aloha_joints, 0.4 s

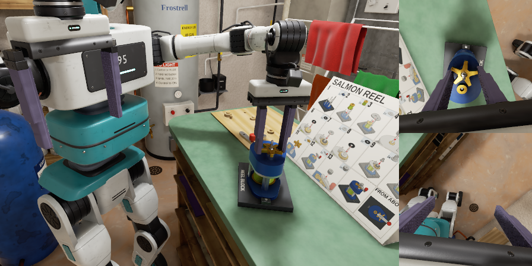R joints -7 136 40 122 -37 86 -131, 298 -226 290, 0 0 -100, 0 -100 0, 128. L joints 99 22 -87 76 -84 97 3, 532 105 156, 1 -1 -100, -78 -63 0, 51. Torso joints 381. Base. Camera 670 -462 476, -46 76 -45, 85 52 1
[1.722, 0.384, -1.516, 1.323, -1.458, 1.696, 0.057, 0.40, -0.115, 2.379, 0.698, 2.121, -0.645, 1.495, -2.279, 1.00, 0.381, 0.000, 0.000, 0.000]

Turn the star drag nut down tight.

[1.705, 0.383, -1.490, 1.324, -1.479, 1.727, -0.800, 0.28, -0.113, 2.379, 0.698, 2.122, -0.645, 1.495, -2.278, 1.00, 0.381, 0.000, 0.000, -0.001]
